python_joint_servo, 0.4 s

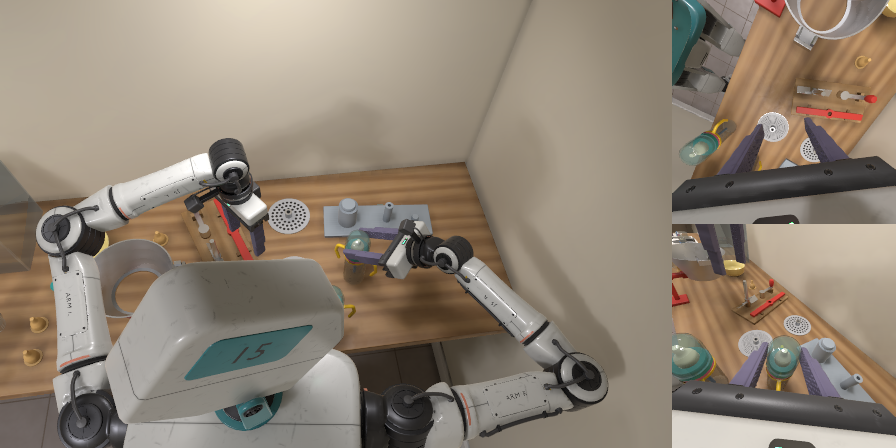R joints 68 80 -67 122 -74 43 -24, 470 -185 166, 44 67 -59, 84 -54 1, 58. L joints 107 20 -83 89 -74 103 -154, 446 62 222, 0 0 -100, 71 71 0, 75. Torso joints 356. Base. Camera -110 -105 1139, 54 -3 -84, 0 -100 3
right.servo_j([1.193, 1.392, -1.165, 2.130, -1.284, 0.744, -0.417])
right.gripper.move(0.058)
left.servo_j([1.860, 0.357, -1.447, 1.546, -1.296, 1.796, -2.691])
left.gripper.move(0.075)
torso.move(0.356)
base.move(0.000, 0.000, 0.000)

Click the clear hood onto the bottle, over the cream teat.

right.servo_j([1.159, 1.378, -1.192, 2.115, -1.310, 0.722, -0.433])
right.gripper.move(0.050)
left.servo_j([1.859, 0.350, -1.449, 1.529, -1.297, 1.799, -2.702])
torso.move(0.354)
